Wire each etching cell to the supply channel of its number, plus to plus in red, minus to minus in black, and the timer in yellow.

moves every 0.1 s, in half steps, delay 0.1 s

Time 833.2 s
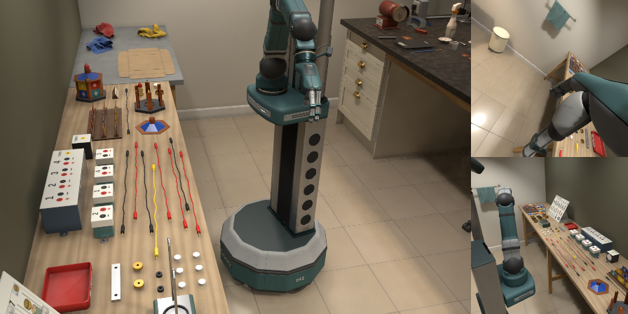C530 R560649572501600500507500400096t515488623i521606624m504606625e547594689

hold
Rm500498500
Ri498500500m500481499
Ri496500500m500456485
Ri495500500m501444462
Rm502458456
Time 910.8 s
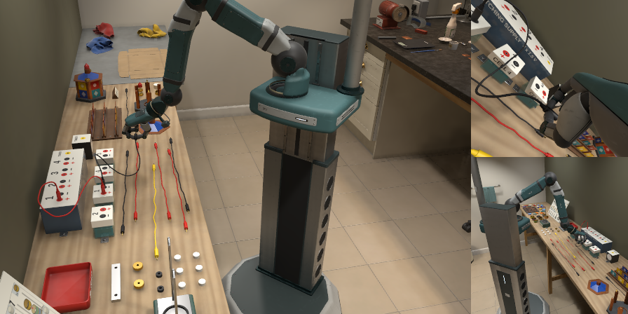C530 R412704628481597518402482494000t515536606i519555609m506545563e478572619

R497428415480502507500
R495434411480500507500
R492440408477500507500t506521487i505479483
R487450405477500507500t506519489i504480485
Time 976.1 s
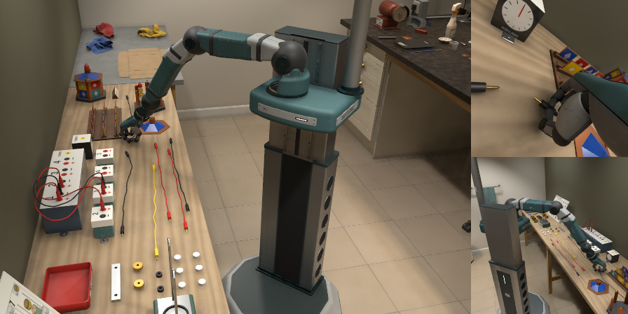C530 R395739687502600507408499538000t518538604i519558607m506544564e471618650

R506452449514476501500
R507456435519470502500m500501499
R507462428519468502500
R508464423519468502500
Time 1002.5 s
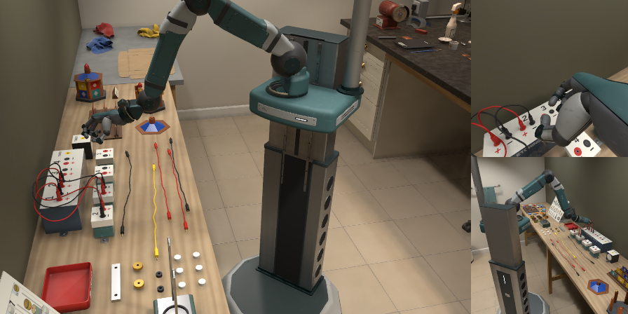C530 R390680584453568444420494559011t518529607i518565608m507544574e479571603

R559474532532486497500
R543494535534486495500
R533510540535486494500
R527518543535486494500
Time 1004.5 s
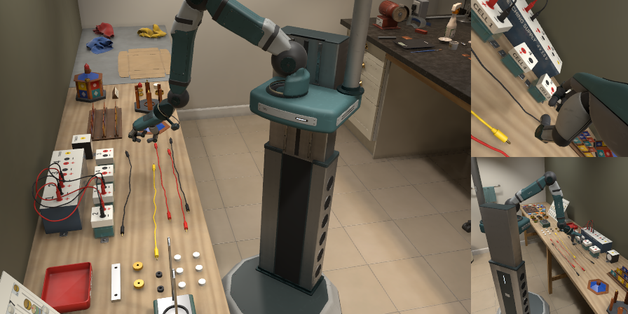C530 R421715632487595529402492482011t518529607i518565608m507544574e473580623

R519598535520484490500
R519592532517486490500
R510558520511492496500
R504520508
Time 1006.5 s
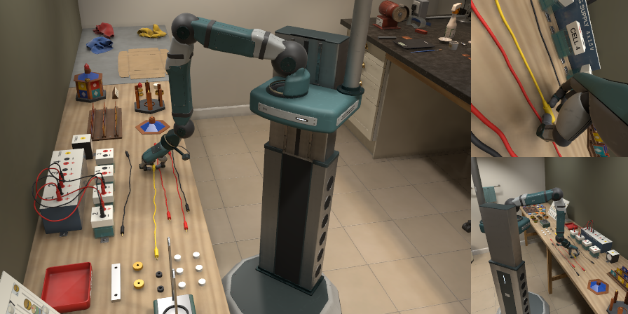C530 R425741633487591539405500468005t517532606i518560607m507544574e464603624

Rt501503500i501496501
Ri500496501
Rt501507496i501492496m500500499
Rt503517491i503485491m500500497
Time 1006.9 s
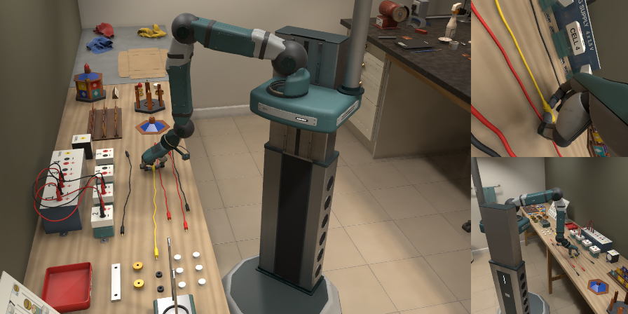C530 R425741633487591539405500468002t517533606i519556607m507544574e464603624

Rt504524485i505479485
Rm500500497
Rm500500497
Rm500500497
Rt504524484m500500497
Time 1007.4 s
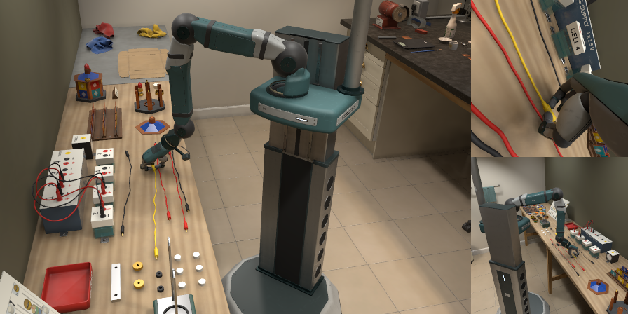C530 R426741633487591539405500468001t517534606i519556607m507544569e464603624

hold
R502506501i505478485m500500497
R502494501
R500478503500502500500m500500497
R490454507494510505500t504524484i505479485m500500497
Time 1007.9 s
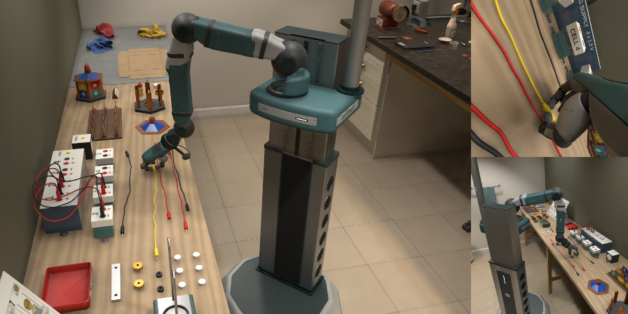C530 R426739633487591538405500468001t516534607i519556608m507544565e465601624

R479440511486518509500t504520487i504482488
R472436514480524513500t503516491i503485491m500500497
R468436516479528514500t502513493i502488493m500501498
R467438517478528516500
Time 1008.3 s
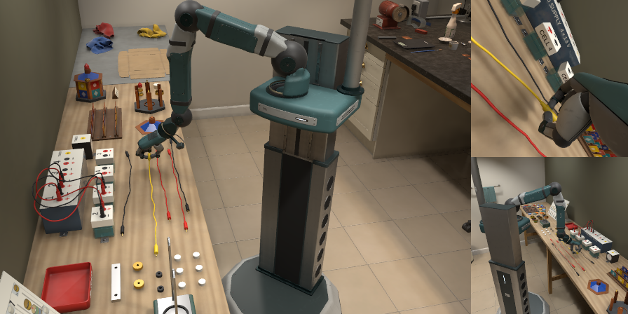C530 R420726635485595529402489485000t517535606i520556608m507544562e468591625

R468440516478528516500m500501500
R468446516476526515500
R467454517475526516500
R468464519477526517500t504510495m500500501
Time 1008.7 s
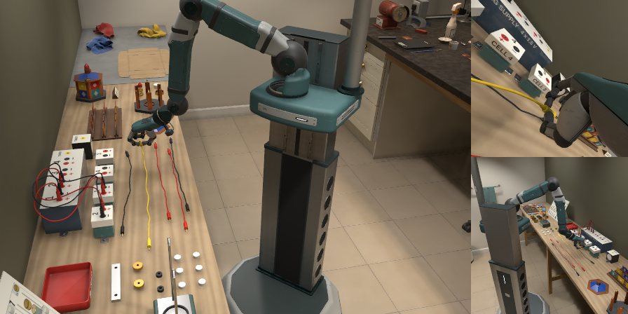C530 R413715638478596515403477508000t515536606i524555608m507545562e472584627

R471472518477524517500
R471478518475524516500
R471482518474524518500
R471488518474524518500
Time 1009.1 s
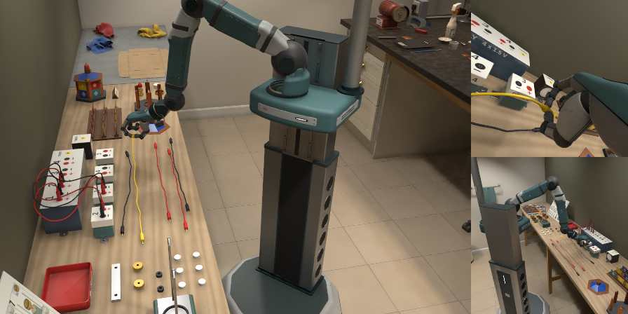C530 R406710641468595503410469530000t515536606i524555608m507545562e473584629

R471492518474522518500t505511495i498488492
R471494518475522519500
R471494521474522521500
R471494521473522519500
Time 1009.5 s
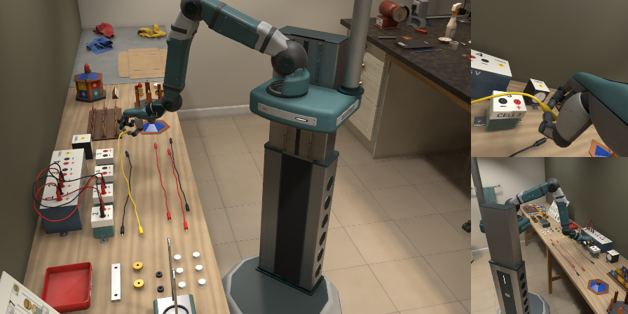C530 R399708644455589491421465551000t518535607i519555609m507545562e471587631

R471494518473520519500i503489493
R471492518473518519500
R471494518473518519500
R470494520471518521500
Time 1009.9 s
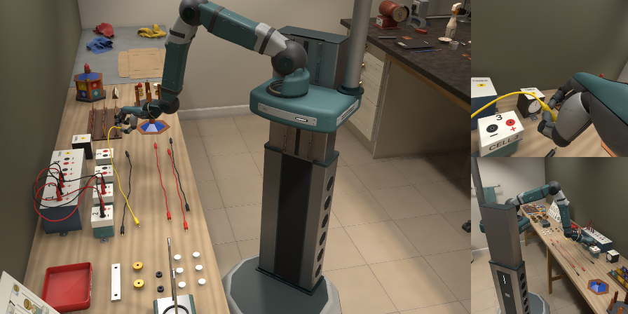C530 R392706648441579481434467568000t518535607i518555609m507545562e470592633

R471494521471518521500
R471494518471516521500
R471494518471516521500
R468494516471514521500
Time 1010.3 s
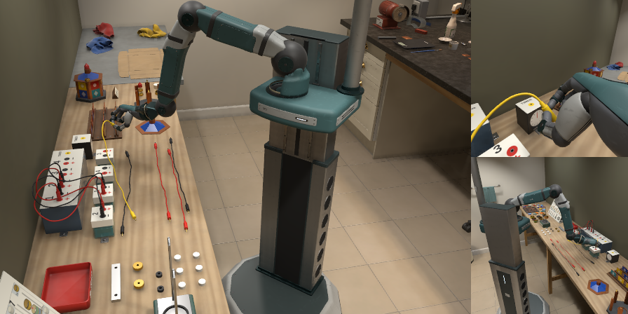C530 R385704651428564474448475582000t518535607i519555609m507545562e468597634

R466496515471512521500
R464498511470512523500
R464500508470510523500t502513493i503487491
R458504503469508521500t501512494i502488492
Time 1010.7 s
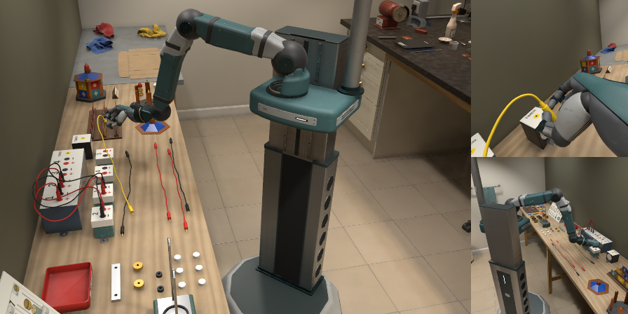C530 R377703653417545468458486590000t518535607i519555608m507545562e467605635

R449508501469506521500
R435516503474504518500i502488492
R426524509480502513500t502514493i500486490
R424530515490502507500t504516491i501484488
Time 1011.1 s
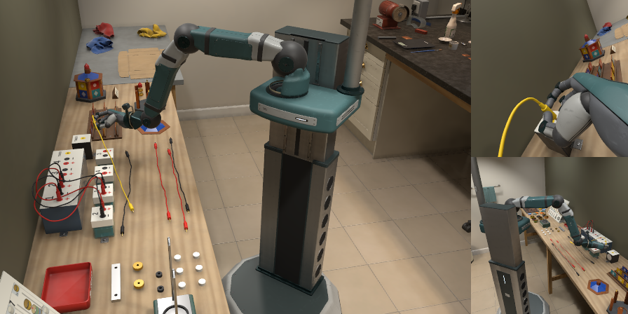C530 R364706653411527464462499593000t517535607i520556609m507545563e464618633

R431530518t504518489i503482486
R458518513t504521488i504480485
Rt504523486i505479483
Rt504522486
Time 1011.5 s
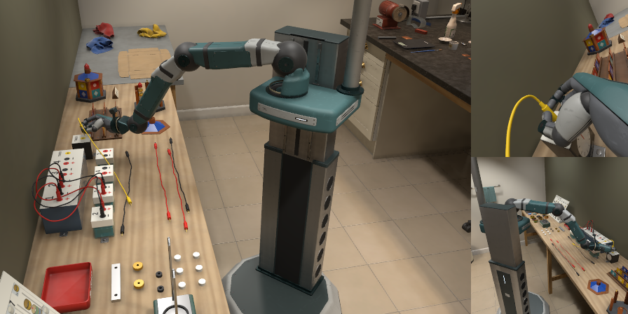C530 R354710655410526464462500593000t518536607i519555608m507545563e464629633

Rt503518489i504482486m500500499
Rt502514493i503485490m500501498
Rt501510495i502488492m500501499
R500500500
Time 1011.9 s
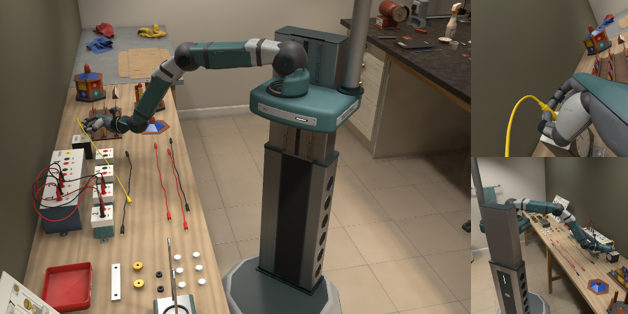C530 R354709655410526464463500593000t518535607i519555608m507546561e464629633

R500500500500500500500m500499501
hold
hold
hold
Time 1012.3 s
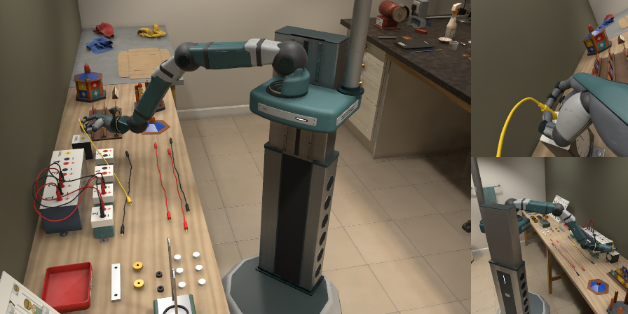C530 R354710655410526464463500593000t517535606i522555609m507545562e464629633

hold
hold
R502508501484504501500
R500514503470506503500t503510495i500487491
R498516503473506502500
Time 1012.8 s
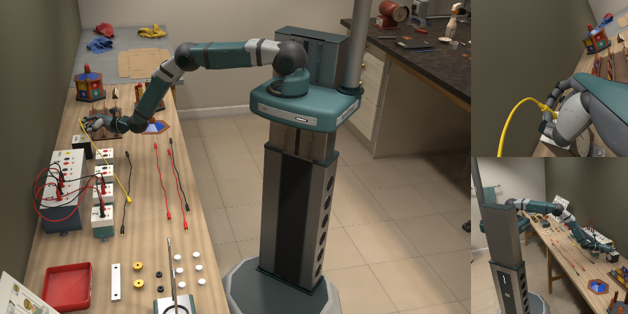C530 R354710656410523463464507593000t517535606i522555609m507545562e464630633

R495514504486504499500
R495512504
R495510504500500500500t502511495i503488492
R496508502506498499500
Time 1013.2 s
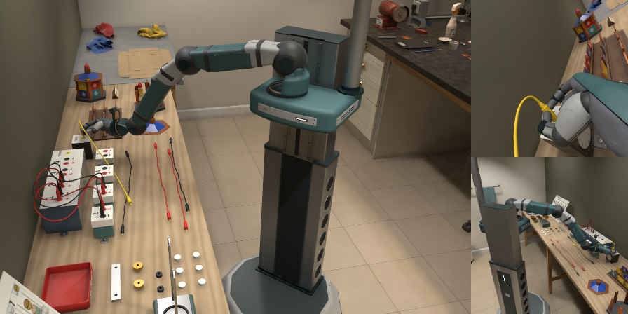C530 R353713656409519463466516593000t518535607i519555608m507545562e465634633

R499506502514498495500
R502504501524494491500t501513494i503487491m500500501
R503504500530492490500t501515492i504485489
R503506500520494493500t500518491i504484488
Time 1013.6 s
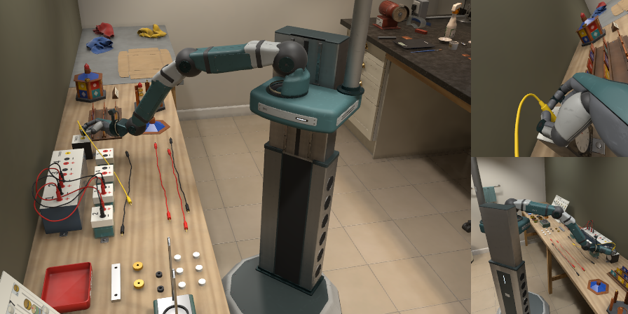C530 R353714656411527464464505593000t520534607i519555608m507545562e465633633

Rt500520488i504482486
Rt500522486i505480484
R503506500501500498500t500524484i505478482
hold
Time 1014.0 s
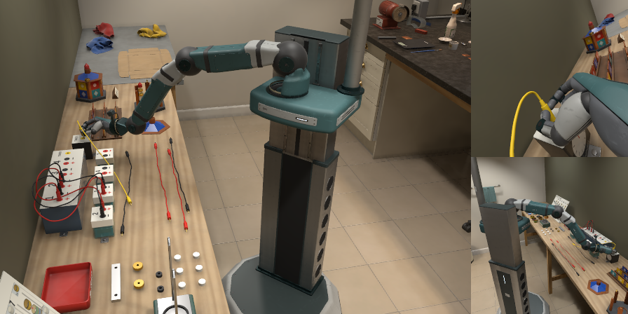C530 R353714656412531464462500593000t521535607i519555608m507545563e465633633

R503504500
R503496500500500500500
R503486500499500502500
R501478496490502510500t500522486i505479483
